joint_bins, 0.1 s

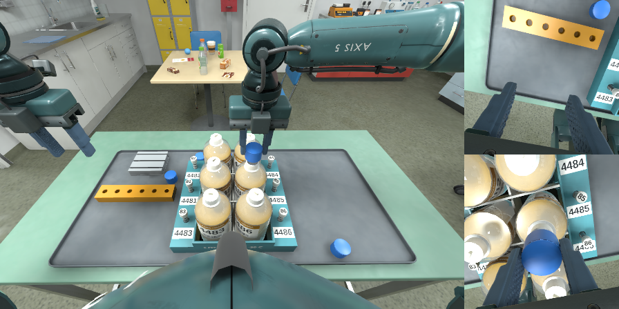R joints 112 24 -101 102 -71 84 -104, 415 -51 246, 0 0 -100, 0 -100 0, 39. L joints 139 68 -126 115 109 -93 42, 380 327 276, 0 0 -100, 1 -100 0, 54. Torso joints 420. Base. Head 0 45. Camera 111 0 531, 71 0 -71, 0 -100 0

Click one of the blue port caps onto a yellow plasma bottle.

128 127 124 129 127 124 128 68 128 128 128 128 128 128 128 126 128 128 128 128 128 128
